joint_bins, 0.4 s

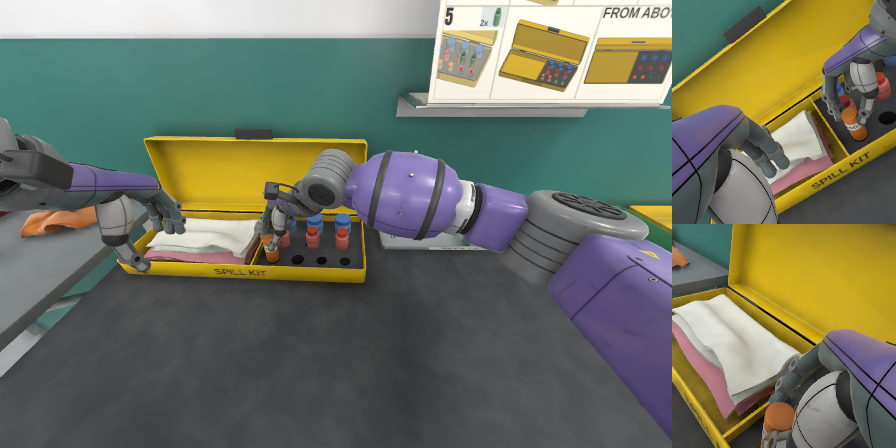R joints 114 17 -83 89 -112 52 -122, 559 142 88, -18 38 -91, 90 44 1, 20, tips 15 28 125, 24 64 125, 6 64 126, -10 43 56. L joints 129 79 -73 136 -103 85 -124, 434 252 192, 0 0 -100, -100 1 0, 60, tips 15 -9 124, 21 -84 125, 4 -84 125, -13 -85 121. Torso joints 340. Base. Head 0 38. Camera 197 0 412, 79 0 -62, 0 -100 0

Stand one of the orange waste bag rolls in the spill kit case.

125 128 127 128 125 126 128 16 128 128 128 128 128 128 128 128 128 128 128 128 128 128 128 128 128 128 128 159 128 128 128 128 128 128 128 128 128 128 128 128 128 128 128 128 128 128
